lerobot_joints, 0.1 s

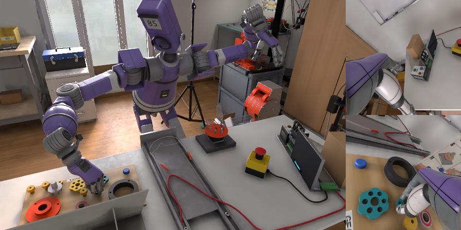R joints 99 76 -67 71 115 -62 -55, 536 -473 24, 0 0 -100, 77 64 0, 5, tips 15 32 125, 16 60 126, 7 44 70, -10 40 62. L joints 158 82 -68 119 90 -115 51, 380 372 335, 0 0 -100, -94 -34 0, 96, tips 15 12 123, 21 -106 124, 4 -106 125, -13 -107 122. Torso joints 295. Base. Camera 1212 -469 688, -79 35 -50, 41 91 -1
{"right_j1.pos": 99.0, "right_j2.pos": 76.2, "right_j3.pos": -66.9, "right_j4.pos": 70.6, "right_j5.pos": 114.8, "right_j6.pos": -62.3, "right_j7.pos": -55.2, "right_grip.pos": 5, "right_thumb_x.pos": 15.0, "right_thumb_y.pos": 32.1, "right_thumb_z.pos": 124.6, "right_index_x.pos": 15.5, "right_index_y.pos": 60.0, "right_index_z.pos": 125.7, "right_middle_x.pos": 6.5, "right_middle_y.pos": 43.5, "right_middle_z.pos": 69.5, "right_ring_x.pos": -10.0, "right_ring_y.pos": 40.2, "right_ring_z.pos": 61.5, "left_j1.pos": 158.1, "left_j2.pos": 82.2, "left_j3.pos": -68.1, "left_j4.pos": 119.1, "left_j5.pos": 89.8, "left_j6.pos": -114.6, "left_j7.pos": 50.9, "left_grip.pos": 100, "left_thumb_x.pos": 15.1, "left_thumb_y.pos": 12.0, "left_thumb_z.pos": 123.1, "left_index_x.pos": 21.1, "left_index_y.pos": -105.7, "left_index_z.pos": 124.2, "left_middle_x.pos": 4.0, "left_middle_y.pos": -106.2, "left_middle_z.pos": 125.3, "left_ring_x.pos": -12.5, "left_ring_y.pos": -106.9, "left_ring_z.pos": 121.6, "t1.pos": 294.9, "forward.pos": 0.0, "left.pos": 0.0, "turn_left.pos": 0.0}

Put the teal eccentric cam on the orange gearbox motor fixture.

{"right_j1.pos": 100.0, "right_j2.pos": 76.6, "right_j3.pos": -66.4, "right_j4.pos": 71.2, "right_j5.pos": 114.1, "right_j6.pos": -63.6, "right_j7.pos": -54.1, "right_grip.pos": 0, "right_thumb_x.pos": 15.5, "right_thumb_y.pos": 36.4, "right_thumb_z.pos": 123.5, "right_index_x.pos": 16.4, "right_index_y.pos": 55.4, "right_index_z.pos": 124.3, "right_middle_x.pos": 6.5, "right_middle_y.pos": 43.5, "right_middle_z.pos": 68.8, "right_ring_x.pos": -10.0, "right_ring_y.pos": 40.7, "right_ring_z.pos": 60.8, "left_j1.pos": 158.1, "left_j2.pos": 82.2, "left_j3.pos": -68.1, "left_j4.pos": 119.1, "left_j5.pos": 89.8, "left_j6.pos": -114.6, "left_j7.pos": 50.8, "left_grip.pos": 100, "left_thumb_x.pos": 15.1, "left_thumb_y.pos": 12.0, "left_thumb_z.pos": 123.1, "left_index_x.pos": 21.1, "left_index_y.pos": -105.7, "left_index_z.pos": 124.2, "left_middle_x.pos": 4.0, "left_middle_y.pos": -106.2, "left_middle_z.pos": 125.3, "left_ring_x.pos": -12.5, "left_ring_y.pos": -106.9, "left_ring_z.pos": 121.6, "t1.pos": 294.9, "forward.pos": -0.1, "left.pos": 0.2, "turn_left.pos": 0.0}
